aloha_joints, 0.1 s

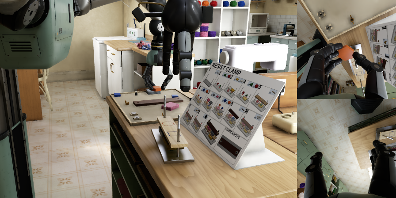R joints 150 56 -139 113 -83 29 45, 456 -371 342, 0 0 -100, 0 100 0, 126, tips 0 -75 145, 23 74 147, 0 74 147, -23 74 147. L joints 111 42 -116 122 -72 8 -25, 440 199 178, -2 1 -100, 97 -22 -2, 35, tips 0 25 144, 23 -19 145, 0 -28 147, -23 -18 145. Torso joints 813. Base. Camera 379 -945 461, 2 96 -28, 100 -2 0
[1.933, 0.731, -2.030, 2.130, -1.260, 0.133, -0.443, 0.28, 0.000, 0.025, 0.144, 0.023, -0.019, 0.145, 0.000, -0.028, 0.147, -0.023, -0.018, 0.145, 2.614, 0.969, -2.424, 1.972, -1.447, 0.505, 0.794, 1.00, 0.000, -0.075, 0.145, 0.023, 0.074, 0.147, 0.000, 0.074, 0.147, -0.023, 0.074, 0.147, 0.813, 0.000, 0.000, 0.000]

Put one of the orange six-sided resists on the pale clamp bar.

[1.985, 0.569, -2.016, 2.061, -1.226, 0.226, -0.209, 0.16, 0.000, 0.017, 0.142, 0.023, -0.019, 0.145, 0.000, -0.017, 0.144, -0.023, -0.018, 0.145, 2.614, 0.970, -2.424, 1.973, -1.446, 0.504, 0.794, 1.00, 0.000, -0.075, 0.145, 0.023, 0.074, 0.147, 0.000, 0.074, 0.147, -0.023, 0.074, 0.147, 0.813, 0.000, 0.000, 0.000]
